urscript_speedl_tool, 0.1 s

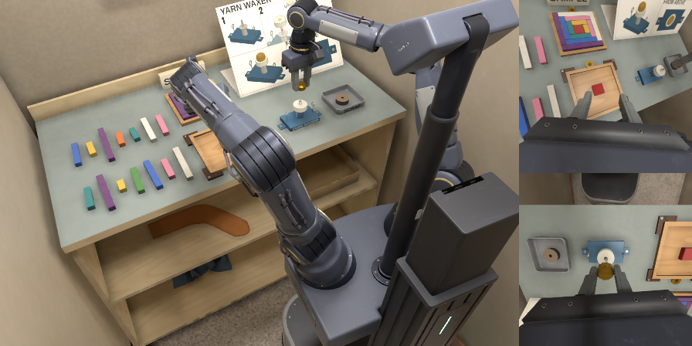R 89 752 1065, 0 100 0, -85 0 -53, 30. L -149 713 906, 13 82 56, 98 -20 6, 50. Camera 1742, -4 73 68, 100 5 0

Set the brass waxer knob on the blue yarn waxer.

speedl(in_tool([-0.003, 0.000, 0.006, 0.00, 0.01, -1.83]), a=5) # right
rq_move(208) # right
speedl(in_tool([0.000, 0.000, 0.000, 0.00, 0.00, 0.00]), a=5) # left
rq_move(139) # left
